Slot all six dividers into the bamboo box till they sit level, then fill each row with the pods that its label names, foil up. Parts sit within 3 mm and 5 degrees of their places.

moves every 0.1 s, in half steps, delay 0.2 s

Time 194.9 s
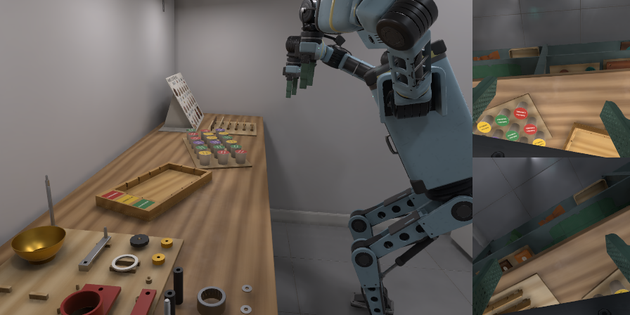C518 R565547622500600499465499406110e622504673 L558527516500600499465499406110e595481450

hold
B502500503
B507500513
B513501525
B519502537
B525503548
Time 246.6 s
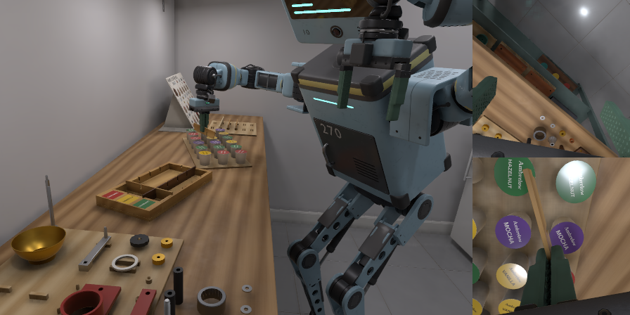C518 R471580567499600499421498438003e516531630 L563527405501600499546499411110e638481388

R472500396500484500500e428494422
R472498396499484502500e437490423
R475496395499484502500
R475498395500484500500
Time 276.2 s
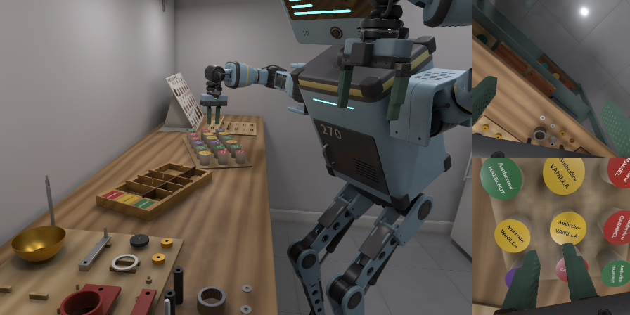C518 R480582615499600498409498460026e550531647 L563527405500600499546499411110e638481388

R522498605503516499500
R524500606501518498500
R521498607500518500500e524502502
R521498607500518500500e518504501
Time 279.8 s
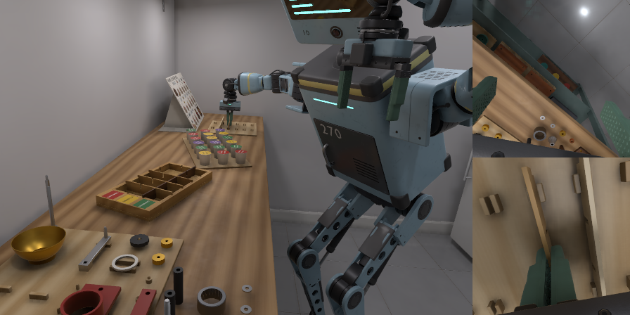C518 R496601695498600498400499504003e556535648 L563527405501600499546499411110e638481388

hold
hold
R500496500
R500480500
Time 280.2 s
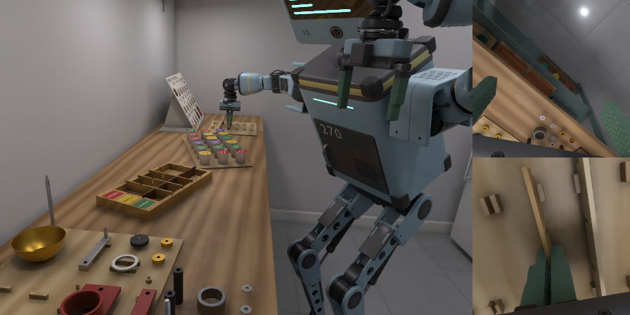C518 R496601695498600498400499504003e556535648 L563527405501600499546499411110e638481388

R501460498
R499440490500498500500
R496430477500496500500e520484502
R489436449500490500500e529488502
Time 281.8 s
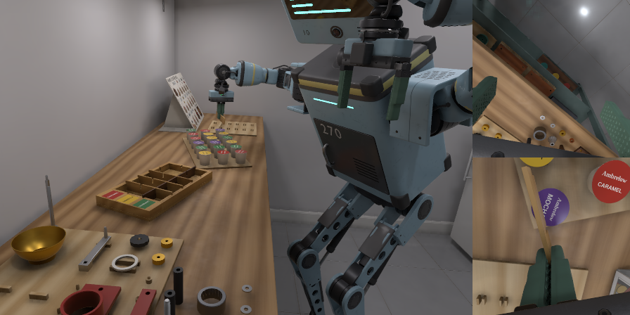C518 R485581634499600499406499467003e559530648 L563527405501600499546499411110e638481388

R478498390498482499500e438510489
R477498392498482499500
R477498392499480502500
R480500391499480502500
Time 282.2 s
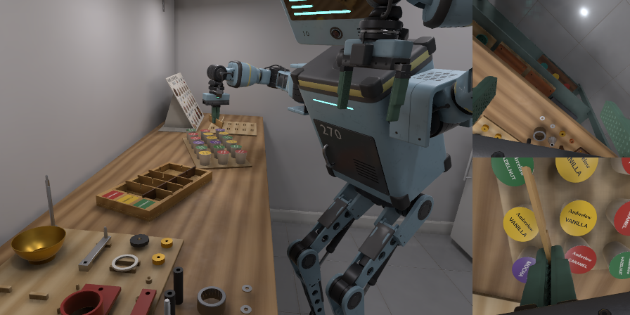C518 R481581613499600499411499455003e550531647 L563527405501600500546499411110e637481388

R480498391500482500500
R478498390498482499500
R478500390498482499500
R480498391500480500500
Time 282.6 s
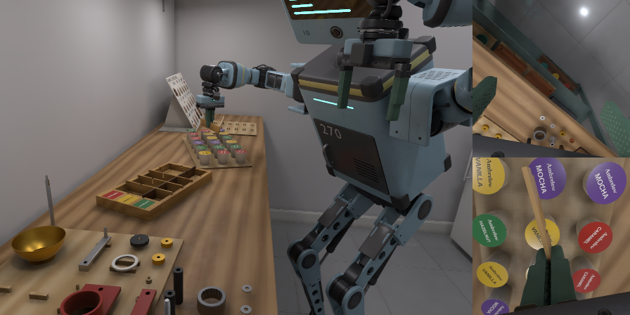C518 R476580589499600499418499442003e533531641 L563527405501600499546499411110e638481388

R480498391499480502500
R480498391499482502500
R480498391500482500500e423496424
R480498391500480500500
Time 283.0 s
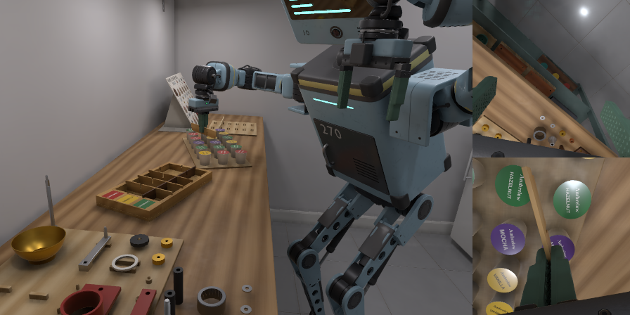C518 R471580562499600499429499430003e510533625 L563527405501600499546499411110e637481388

R478498390499480502500
R480500391500482500500
R480498391500482500500
R480498391497480501500
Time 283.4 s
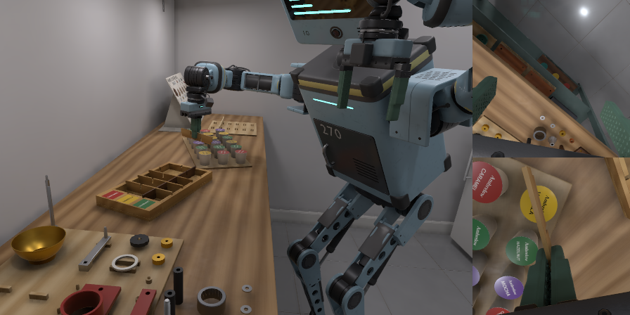C518 R467579538500600500440499420003e495532606 L563527405501600499546499411110e637481388

R481498392497482501500
R483498402500484500500
R484498412500484500500e479492413
R486500429499486502500e487490432
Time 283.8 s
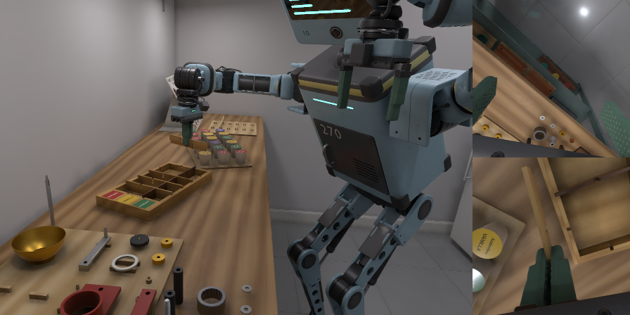C518 R463579518500600499450499414003e489532590 L563527405501600499546499411110e637481388

R490498447499490502500
R495498472
hold
hold
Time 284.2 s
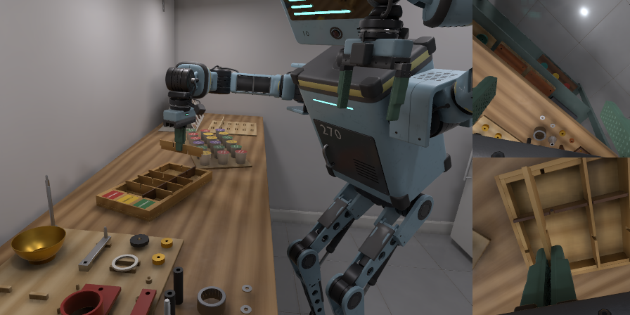C518 R460578501500600499459499409003e485531574 L563527404501600499546499411110e638481388

hold
R500526500497500494500
R500552500495500488500
R502558501494500485500
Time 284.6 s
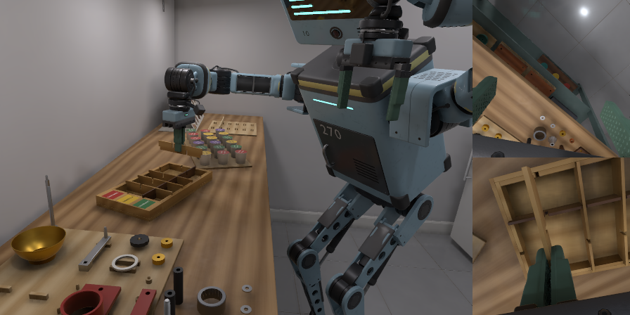C518 R460579500500600499459499409003e485532573 L563527405501600499546499411110e638481388

R502548501495500488500
R500528500497500494500
R501510498
R501500498
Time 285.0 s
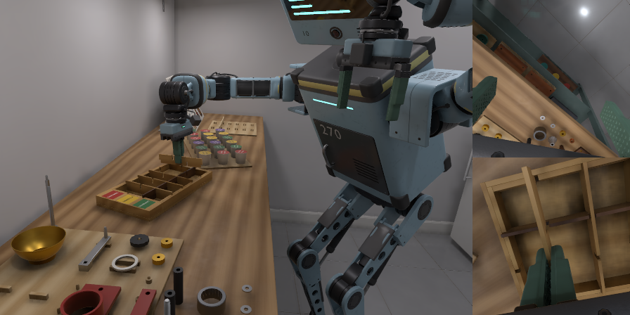C518 R460590500509599495459499409003e485538573 L563527405501600499546499411110e638481388

hold
R500502500
R500512500
R500522500
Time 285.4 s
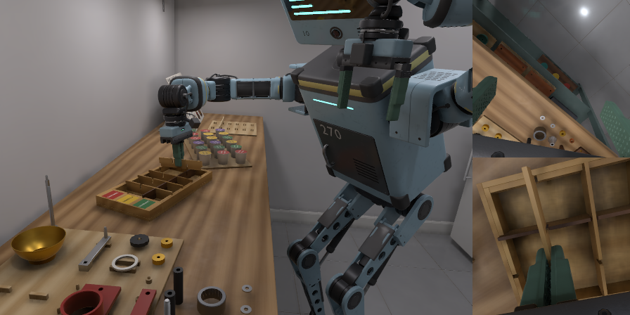C518 R460591500510599495459499409003e485538573 L563527405501600499546499411110e638481388

R500522500
R500518500
R499510502
hold
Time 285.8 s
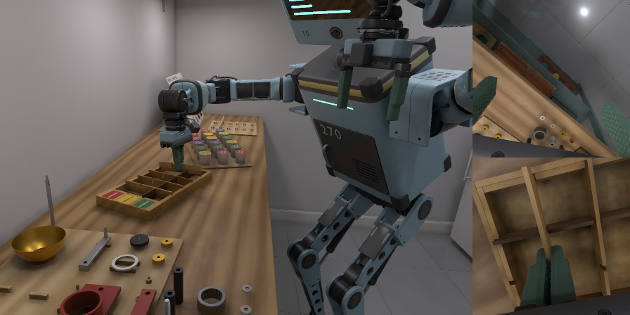C518 R460595500510599495459499409003e486540573 L563527405501600499546499411110e638481388

R500500500
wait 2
R498500499499498497500
R497502501498498495500
R496502503499500497500
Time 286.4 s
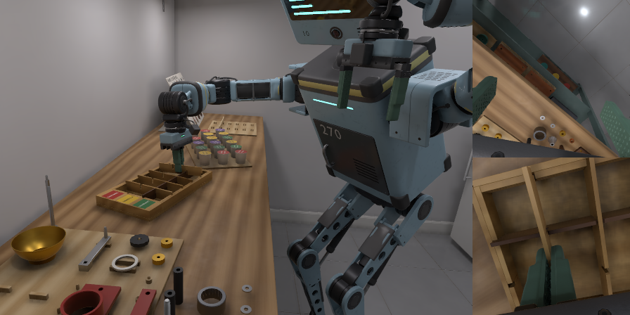C518 R460596500510599495460499409003e486541573 L563527405501600499546499411110e637481388

R496504503501500503500
R497506501502500508500
R501508498505500512500
R503508499507500513500
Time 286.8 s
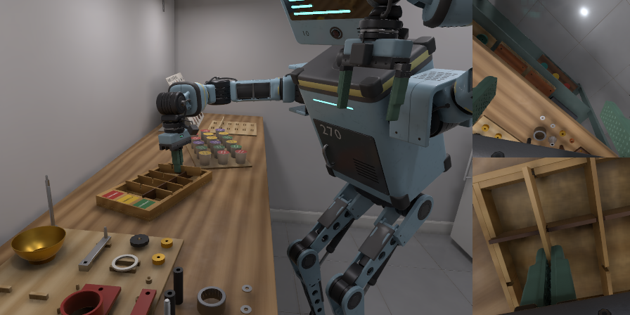C518 R459596501509599495460499409003e486541573 L563527405501600499546499411110e637481388

R501508498505500512500
hold
R501504498
hold
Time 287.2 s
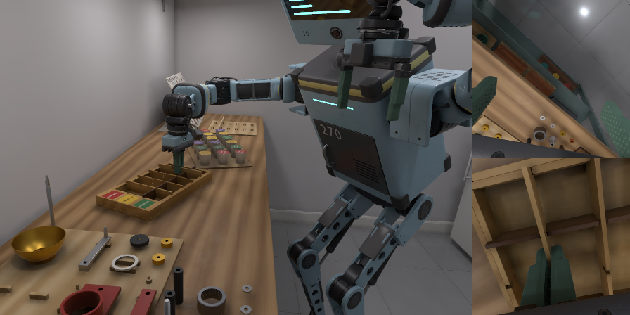C518 R459598501502600498459499409003e486540573 L563527405501600499546499411110e637481388

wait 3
R499504497501502503500
hold
hold
R500504496499502502500
hold
hold
R499504497502500501500
R500504500502498501500
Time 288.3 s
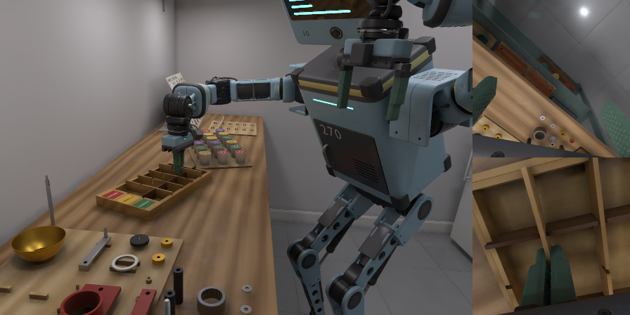C518 R459598500502600498459499409003e486540573 L563527405501600499546499411110e637481388

hold
R502504501499498502500
R502504501499496502500
hold
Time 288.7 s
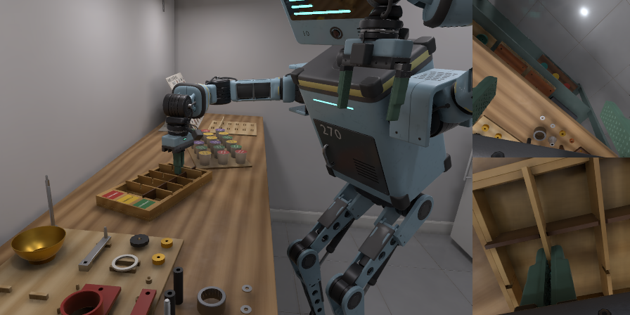C518 R459598500502600499459500409003e486540573 L563527405501600499546499411110e638481388

R501504503502496501500
R503504504
R503504504502496501500
hold
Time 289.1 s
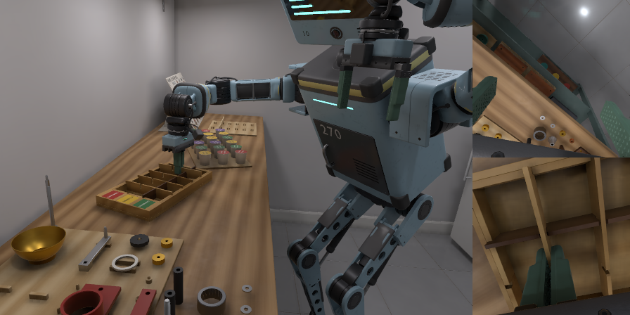C518 R459598501501600498460499408003e486540573 L563527405501600499546499411110e638481388

hold
R502506501
R500506500503500499500
R500506500502502501500
R501504498502502501500
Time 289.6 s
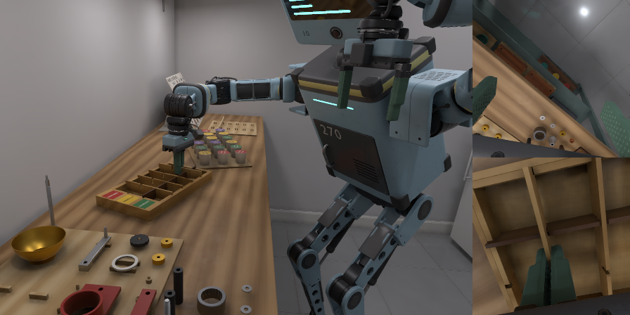C518 R459598501501600498460499408003e486541573 L563527405501600499546499411110e637481388

R499504497502502501500
hold
R499504497499504502500
R498504495
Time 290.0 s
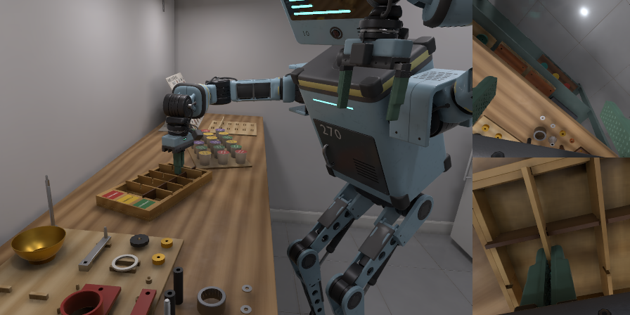C518 R459598500502600499459500409003e486540573 L563527405501600499546499411110e637481388

hold
R498504495501504503500
hold
hold
R499504497499500502500
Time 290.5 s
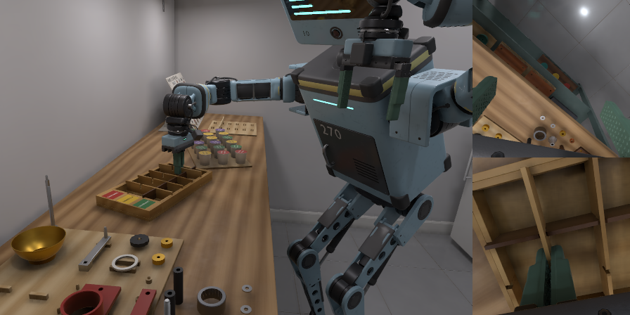C518 R459598500502600499458500409003e486541572 L563527405501600499546499411110e637481388

R501504498499498502500
R500504500499496502500
R502504501
R502504501502496501500
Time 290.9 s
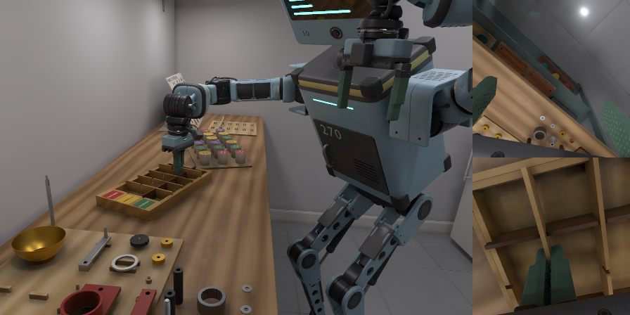C518 R459598500501600499459499409003e486541573 L563527405501600499546499411110e638481388

R502504501502494501500
R503504504
R503504504502494501500
hold
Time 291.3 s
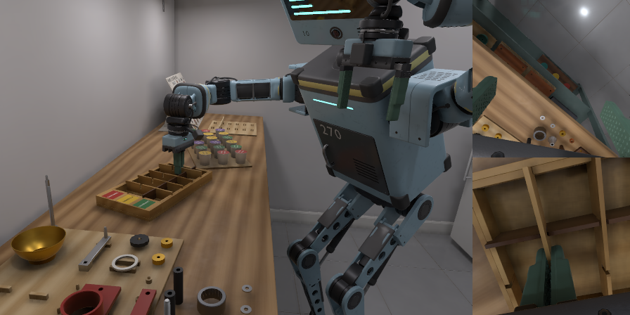C518 R459598501501600498461499408003e486541573 L563527404501600499546499411110e638481388

R504504505502494501500
hold
hold
R500500500500500500500
hold
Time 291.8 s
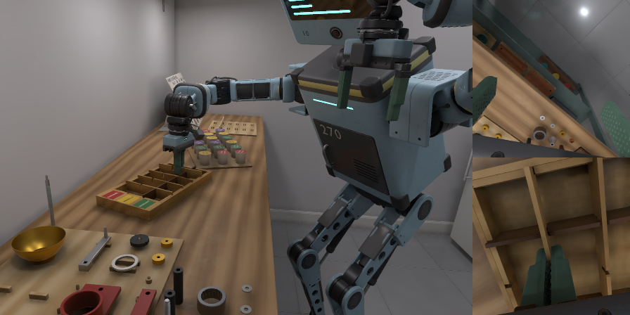C518 R459598501500600498462498408003e486541574 L563527404501600500546499411110e638481388

hold
hold
R502500501500498500523
hold
hold
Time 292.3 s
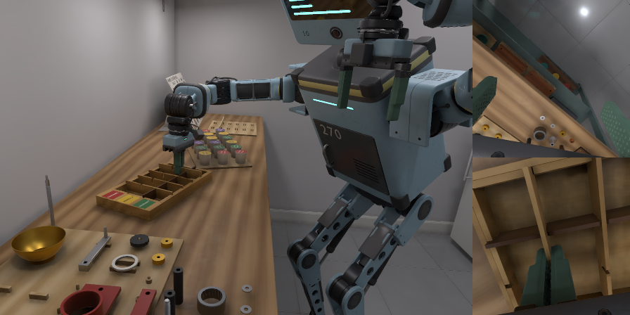C518 R459598501500600498461498408003e486541574 L563527405501600499546499411110e638481388

hold
R500498500
R501486503503496499500
R500470504
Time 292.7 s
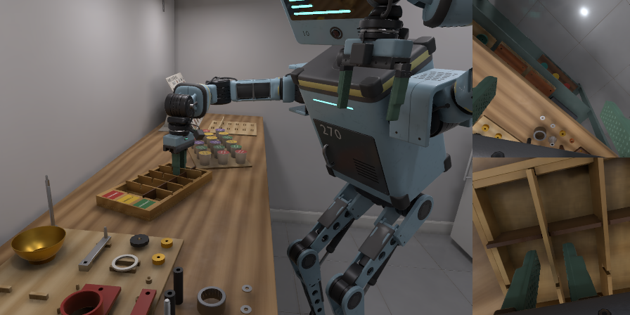C518 R460598501500600498461498408026e486541574 L563527405501600499546499411110e638481388

R502450501500500500500
R501434498500504500500
R500432496502506501500
R500444496502506501500
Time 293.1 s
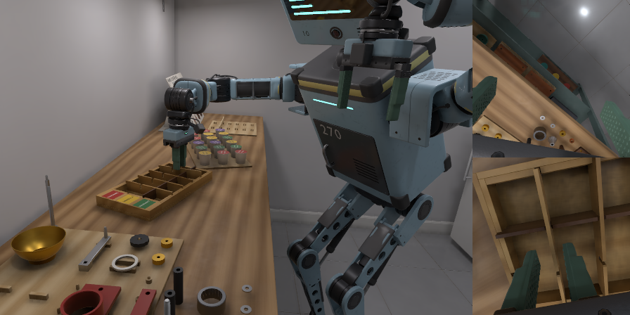C518 R460589501500600499462499407026e485536574 L563527405501600499546499411110e637481388

R502468496500504500500
R501488498
hold
hold
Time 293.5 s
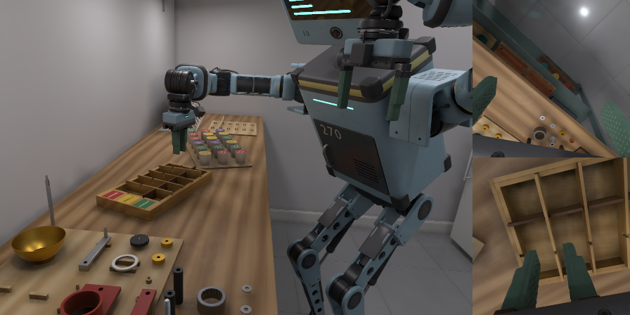C518 R460579500500600499459499409026e485533573 L563527404501600499546499411110e638481388

R497532501
R499562502
R501572503
R500566500
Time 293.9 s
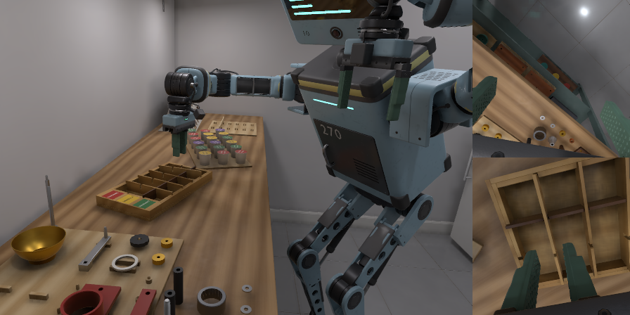C518 R460586500500600499459499409026e485536573 L563527405501600499546499411110e638481388

R500552500
R500534500
R500516500
hold
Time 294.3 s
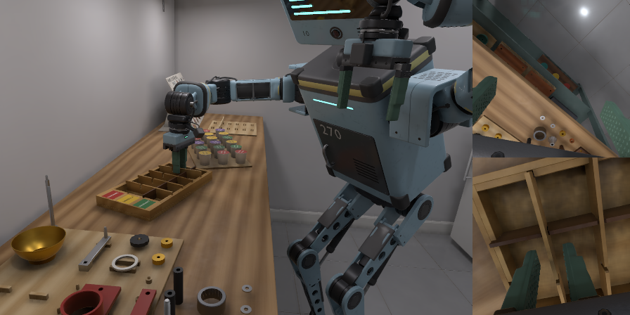C518 R460597501500600499459499409026e486541573 L563527405501600499546499411110e638481388

R500500500
R500500500500500500474
hold
hold
hold
